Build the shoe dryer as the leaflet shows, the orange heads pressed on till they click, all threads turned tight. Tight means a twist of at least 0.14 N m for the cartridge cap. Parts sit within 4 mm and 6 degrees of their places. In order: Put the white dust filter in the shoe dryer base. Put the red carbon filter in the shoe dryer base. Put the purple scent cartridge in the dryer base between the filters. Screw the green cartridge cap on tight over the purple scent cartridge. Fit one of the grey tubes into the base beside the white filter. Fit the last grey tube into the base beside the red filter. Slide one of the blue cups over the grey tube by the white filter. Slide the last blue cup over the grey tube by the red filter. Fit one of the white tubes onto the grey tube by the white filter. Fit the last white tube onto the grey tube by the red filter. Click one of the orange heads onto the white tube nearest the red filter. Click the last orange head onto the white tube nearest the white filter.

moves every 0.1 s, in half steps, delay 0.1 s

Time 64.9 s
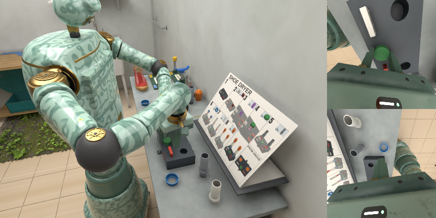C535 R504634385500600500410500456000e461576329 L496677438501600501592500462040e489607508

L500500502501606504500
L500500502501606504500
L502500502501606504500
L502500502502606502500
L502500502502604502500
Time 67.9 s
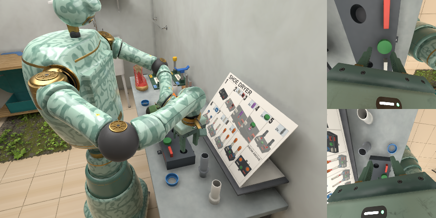C535 R519642391499600500416500445050e469578338 L498671442500600501400500501052e489606512

R569544529500480498500 L528478566497466496500
R558542525502482498500 L532482575497464496503
R540536516 L531484581497464496500
R522532510 L533484583497464496500
R509524504 L533484583497464496500
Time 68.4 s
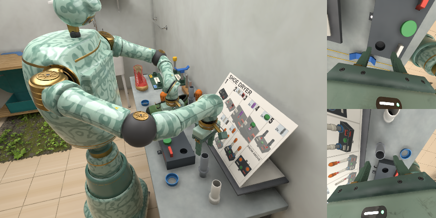C535 R534653397499600501425500434065e479584353 L506665462504600498405503468055e488601530

R502518502500500498500 L533486583497464496500
R500510500 L534486585497464496500
L534484585497464496503
L534484585497464496500
L533484583497464496500
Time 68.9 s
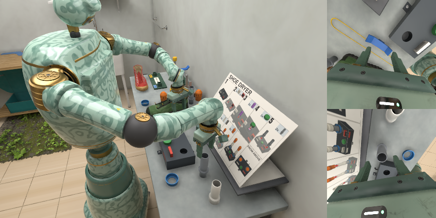C535 R535656397500600500425500434065e479586355 L516661485508600496422504438058e481596549

L534486585497464496500
L536486585497464496500
L534484585497464496500
L534484585497464496504
L533484583497464496500
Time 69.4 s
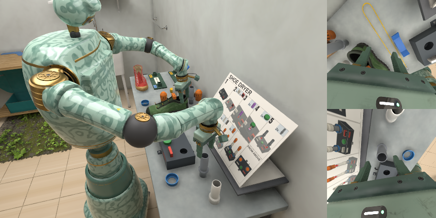C535 R535656397500600501425500434065e479586355 L526657510513599497451503413062e471590564

L533484583497464496500
L534484585499464494500
L534486585499464496500
L533486583497464496500
L531486579497464496503
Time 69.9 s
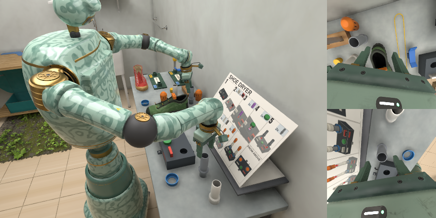C535 R535656397500600501425500434065e479586355 L535653531516599499480502402062e466587569

L527490570497466495500
L522496557497468495500
L518508545500480498500
L513516534
L506520517
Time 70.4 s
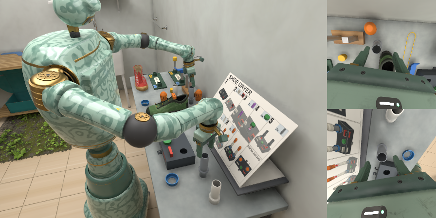C535 R535656397500600500425500434065e479586355 L542654548519598501505500400065e464587571

L501518506
R498500500
L498502500
hold
L500500498
hold
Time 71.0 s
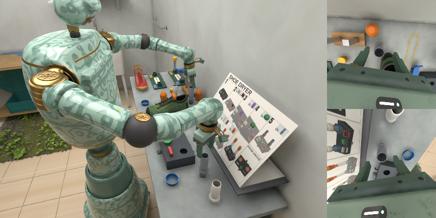C535 R535657397500600500425500434065e479586355 L542656549519598501505500400065e464588570

hold
hold
L493522504500498498500
L489546508
L493554507500498498500
